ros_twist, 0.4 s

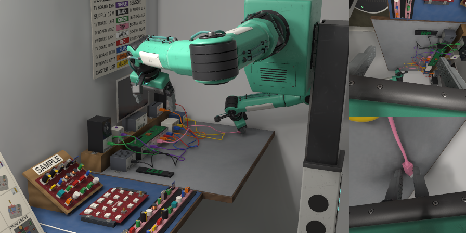R 322 -642 23, -7 -66 -75, 59 -63 50, 19. L 376 307 389, 4 -51 -86, 99 -10 10, 110. Base. Camera -227 1705 803, 34 -89 -29, -93 -36 1

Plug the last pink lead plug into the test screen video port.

right_twist: {linear: {x: 0.006, y: -0.008, z: -0.004}, angular: {x: 0.00, y: 0.00, z: 0.00}}
right_gripper: {position: 0.018}
left_twist: {linear: {x: 0.000, y: 0.000, z: 0.000}, angular: {x: 0.00, y: 0.00, z: 0.00}}
left_gripper: {position: 0.110}
cmd_vel: {linear: {x: 0.000, y: 0.000}, angular: {z: 0.000}}
